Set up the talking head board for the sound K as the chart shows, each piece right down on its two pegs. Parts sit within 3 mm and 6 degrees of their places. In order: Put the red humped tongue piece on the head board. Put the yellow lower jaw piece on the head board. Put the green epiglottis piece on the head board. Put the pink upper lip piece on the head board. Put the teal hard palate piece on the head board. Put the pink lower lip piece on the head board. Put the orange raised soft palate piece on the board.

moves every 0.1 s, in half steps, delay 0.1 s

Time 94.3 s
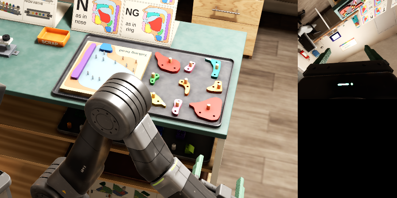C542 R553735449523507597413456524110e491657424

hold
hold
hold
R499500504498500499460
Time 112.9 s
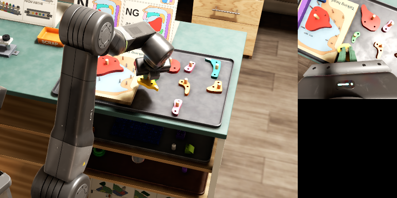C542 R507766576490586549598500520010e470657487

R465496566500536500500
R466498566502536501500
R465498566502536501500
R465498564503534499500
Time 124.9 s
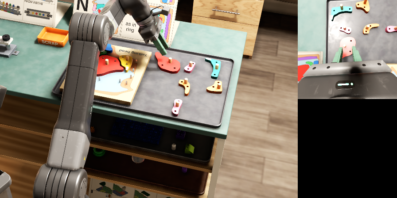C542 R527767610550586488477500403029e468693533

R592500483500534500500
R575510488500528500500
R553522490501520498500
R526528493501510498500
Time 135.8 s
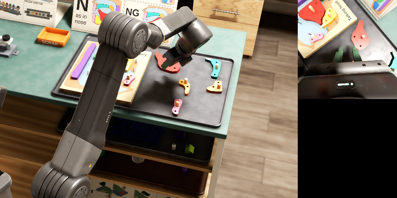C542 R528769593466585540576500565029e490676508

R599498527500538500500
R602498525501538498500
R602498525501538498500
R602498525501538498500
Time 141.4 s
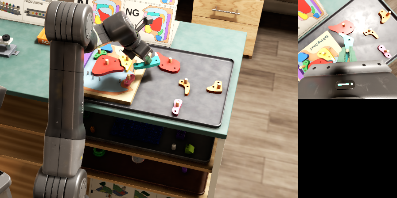C542 R506762589541585533563500422010e458661498

R417498475500538500500
R417498475502536501500
R417500477501536503500
R427506479499532502500
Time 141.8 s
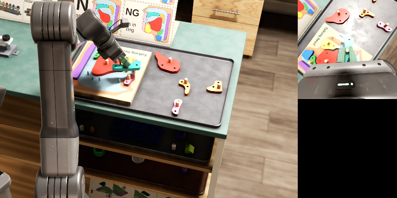C542 R488762584549585521539500408010e449660498

R444518483499526502500
R466526489500516500500
R485530494
R497522497499502502500
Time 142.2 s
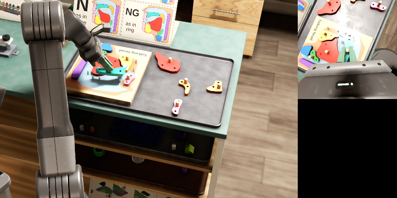C542 R475765581552585511521500402010e443662500

R503510497
hold
R501498498
hold
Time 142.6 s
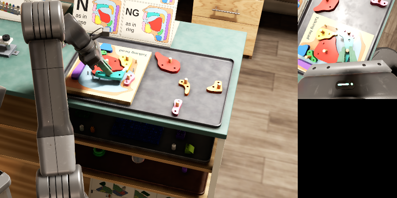C542 R475769581551585511520500402010e443663502

R501502498
R501508496501498498500
R501512496
R501510498
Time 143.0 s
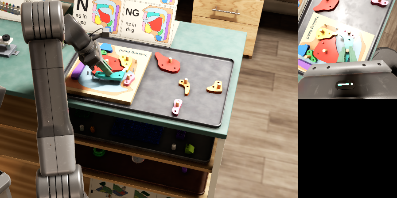C542 R475769581551585511521500402010e443663503

R501510498502500501500
R501514498
R501516498
R501514498
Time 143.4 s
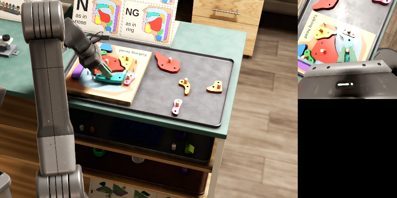C542 R475772581551585512521501402010e442664504

R501508498
hold
hold
R499500497500500500519
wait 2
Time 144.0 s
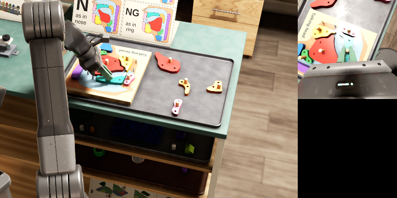C542 R475774581552585511521500402010e442665505

hold
hold
hold
R503488497
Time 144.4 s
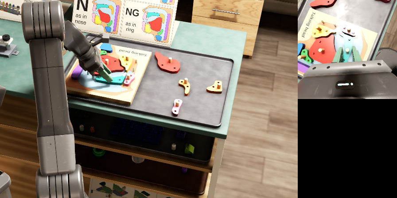C542 R475775581552585511521500402029e442665505

R508472496
R525468486500508500500
R551478472500518500500
R576488462499528502500
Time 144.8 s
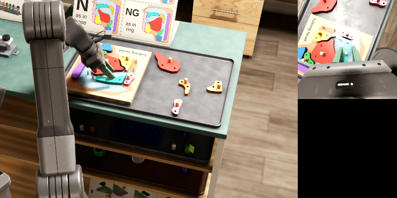C542 R478770579552585509517500401029e443663503

R593494456499534502500
R599498452500536500500
R602500451500536500500
R602500451500536500500
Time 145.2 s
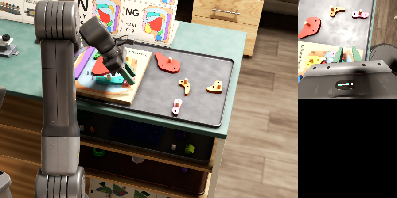C542 R498769570552586496492500400029e451663502

R600498450500536500500
R598498449500536500500
R598498449502536501500
R590500455502532501500
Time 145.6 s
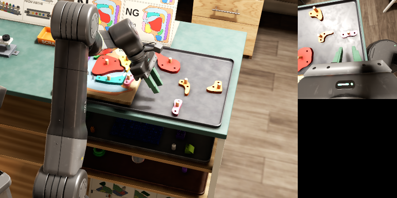C542 R520769560548586483466500406029e462664502

R574504462500526500500
R550512476498518499500
R524522488
R506520496
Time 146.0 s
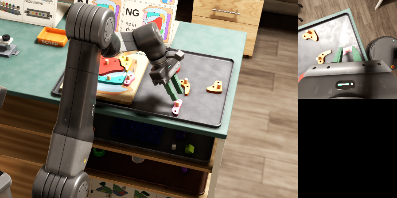C542 R534771553544586475450500413029e471666504

R499510497
hold
hold
hold
R500514500
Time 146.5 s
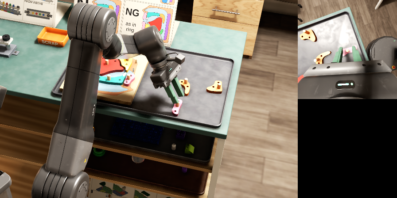C542 R534774553544586475450500413029e472667505

R500526500
R500528500
R499520497
R499508497502500501500
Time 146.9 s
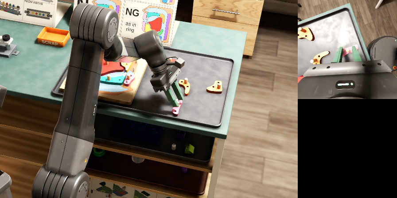C542 R535779553544586475450500413029e473669508

hold
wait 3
R501500498
hold
hold
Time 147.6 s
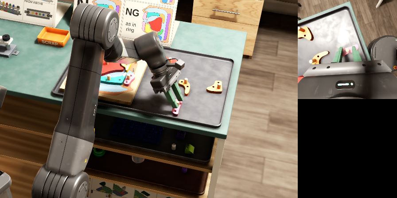C542 R535779553544586475450500413029e473669508

hold
R501498498500500500470
hold
hold
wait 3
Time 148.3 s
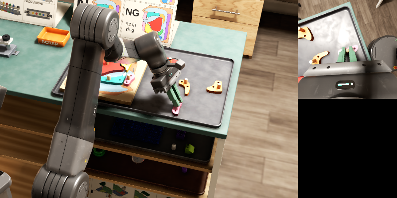C542 R535779553544586475450500413010e473669508

R498488499
R498470499
R497454501500496500500
R494448504500488500500
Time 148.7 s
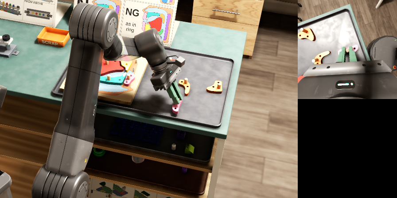C542 R535777553544586475450500413010e472668507

R492452510500478500500
R490464515500468500500
R486480520500464500500
R486490520500462500500
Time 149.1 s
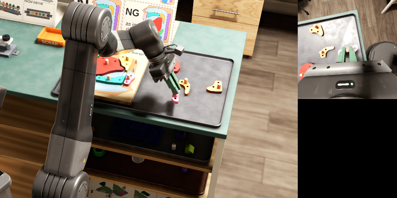C542 R533767556547587484468500405010e469664501

R486494520500462500500
R484498520500462500500
R483498522502462501500
R486498520502462501500
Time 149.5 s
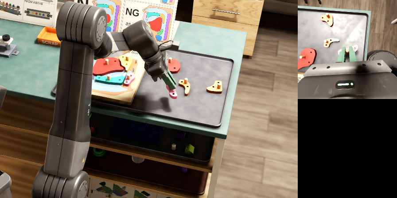C542 R529766561550586498496500400010e466662497

R486498520500462500500
R484500520500460500500
R484498520502460501500
R484498520502462501500
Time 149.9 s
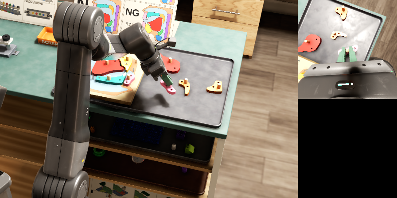C542 R526766566549587512525500403010e465660495

R484498520500462500500
R484500520500462500500
R484498520500462500500
R484498520502462501500
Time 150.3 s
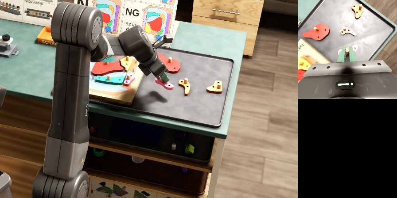C542 R523766571543586526551500414010e464659492

R481498521502462501500
R481498521500462500500
R481498521500462500500
R484498520500462500500
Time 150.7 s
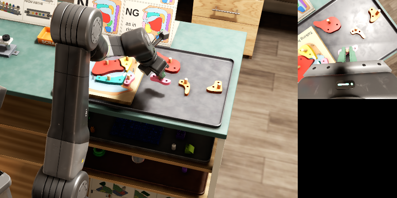C542 R519766576534586537573500432010e464658491

R483498517500462500500
R482498519500460500500
R482498519500460500500
R482498519500460500500
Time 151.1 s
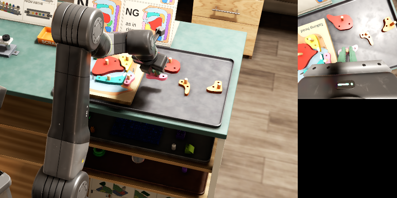C542 R516766580522586545590500456010e465658491

R482498519500462500500
R482498519500462500500
R482498519500460500500
R481498516500460500500
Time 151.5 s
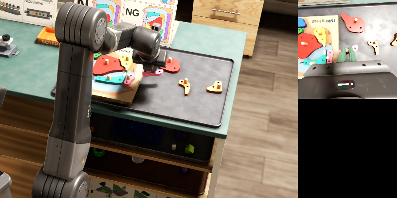C542 R512766585509586550599500483010e467659492

R481498516500462500500
R483498517500462500500
R483498517500460500500
R481498516499460502500
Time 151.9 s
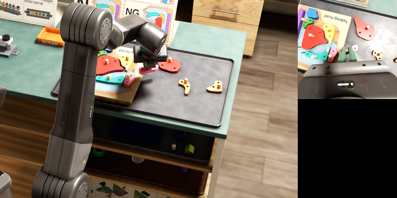C542 R508766588496586550600500508010e470661495

R481498516500462500500
R483498517500462500500
R483498517500462500500
R483498517502462501500
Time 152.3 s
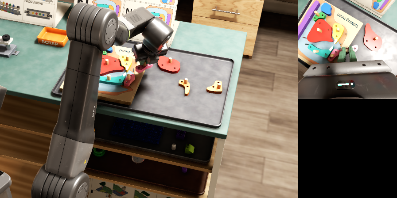C542 R504766593480587546592500540010e472664500

R481498516502462501500
R483498517500462500500
R484500515500460500500
R484498515500460500500
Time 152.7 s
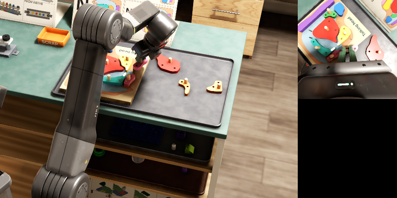C542 R500766597468587538576500565010e475668505

R482498514499462502500
R482498514499464502500
R484500513500466500500
R487500512500470500500
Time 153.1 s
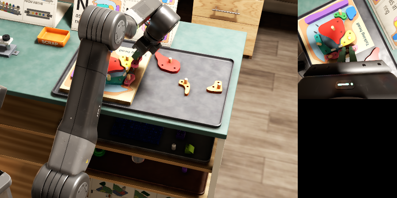C542 R497766600459587528558501582010e477673512

R491504507500478500500
R494512504502488501500
R497514501
hold
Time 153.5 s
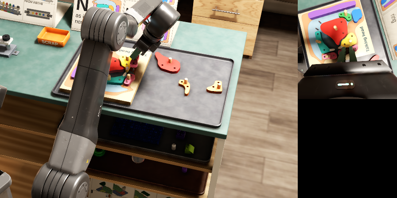C542 R495768602454586521543500590010e478678516

hold
hold
R499504497
R499510497502500501500
R499512497504500501500
